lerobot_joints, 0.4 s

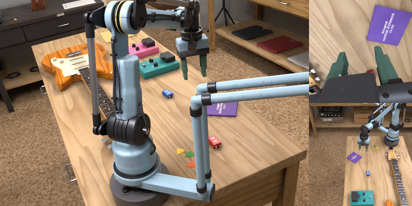R joints 7 14 111 0 90 -34, 390 -46 151, 0 0 -100, 46 -89 0, 50. Camera -552 -341 662, 77 37 -52, 36 -92 -13
{"j1.pos": 6.7, "j2.pos": 13.7, "j3.pos": 110.6, "j4.pos": -0.2, "j5.pos": 90.2, "j6.pos": -34.3, "grip.pos": 53}

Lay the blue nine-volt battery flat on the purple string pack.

{"j1.pos": -4.9, "j2.pos": 26.9, "j3.pos": 112.0, "j4.pos": -0.1, "j5.pos": 90.0, "j6.pos": -32.4, "grip.pos": 53}
